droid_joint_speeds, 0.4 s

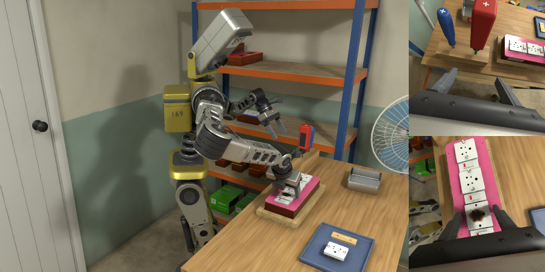R joints 79 97 -106 128 -93 40 -25, 325 -305 81, 31 39 -87, 77 -63 -1, 71. L joints 35 37 -43 134 -135 87 24, 397 71 163, 46 -42 -79, -68 -74 0, 86. Torso joints 473. Base. Camera -46 -1368 715, 6 93 -36, 100 -7 -1

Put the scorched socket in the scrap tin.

[-0.02, -0.02, -0.02, -0.02, -0.03, -0.04, 0.01, 0.36, 0.00, 0.00, 0.00, 0.00, 0.00, 0.00, 0.00, 0.22, 0.000, 0.000, 0.000, 0.000]
